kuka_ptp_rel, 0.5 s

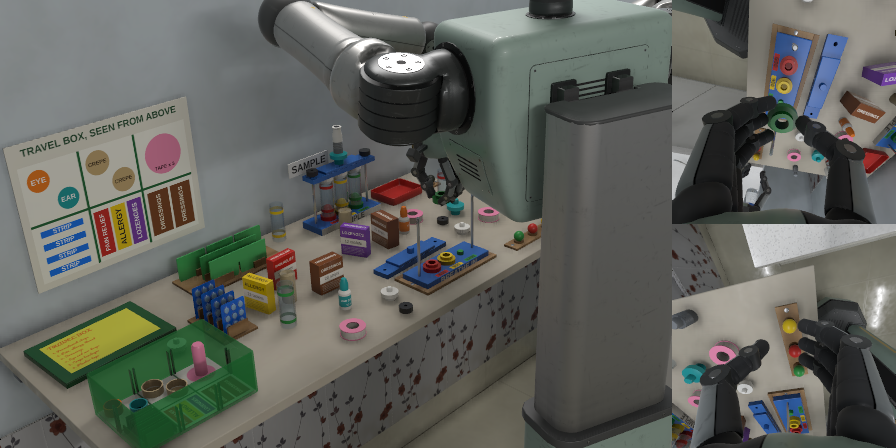R joints 98 53 -123 104 -63 -2 -52, 486 -325 985, 0 1 -100, -98 -20 0, 33, tips 0 -27 145, 23 24 146, 0 24 146, -23 24 146. L joints 102 11 -107 109 -68 6 35, 426 -27 1082, -1 -8 -100, 89 45 -5, 31, tips 0 23 144, 23 -18 145, 0 -26 147, -23 -18 146. Torso joints 897. Base. Camera -948 741 1759, 84 -33 -42, -39 -92 -6

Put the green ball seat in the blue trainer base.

R: PTP_REL {A1 0.40, A2 -0.03, A3 -0.15, A4 0.33, A5 -0.14, A6 0.07, A7 0.32}
R: GRIP(33.6)
L: PTP_REL {A1 -11.23, A2 -8.55, A3 -4.59, A4 -14.24, A5 4.65, A6 -7.63, A7 1.08}
L: GRIP(16.0)
SET_torso({t1 -1.6})
